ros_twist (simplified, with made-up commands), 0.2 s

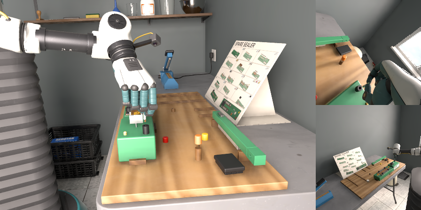R 341 -674 129, 0 0 -100, 4 -100 0, 0, tips 18 37 106, 20 53 108, 6 45 62, -10 43 56, -22 42 51. Base. Camera 121 -1201 315, 42 87 -27, 89 -45 -5

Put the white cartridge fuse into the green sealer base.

twist: {linear: {x: -0.003, y: -0.006, z: -0.004}, angular: {x: 0.00, y: 0.00, z: -0.02}}
gripper: {position: 0.000}
thumb: {thumb_x: 0.000, thumb_y: 0.000, thumb_z: 0.000}
index: {index_x: 0.000, index_y: 0.000, index_z: 0.000}
middle: {middle_x: 0.000, middle_y: 0.000, middle_z: 0.000}
ring: {ring_x: 0.000, ring_y: 0.000, ring_z: 0.000}
little: {little_x: 0.000, little_y: 0.000, little_z: 0.000}
cmd_vel: {linear: {x: 0.000, y: 0.000}, angular: {z: 0.00}}
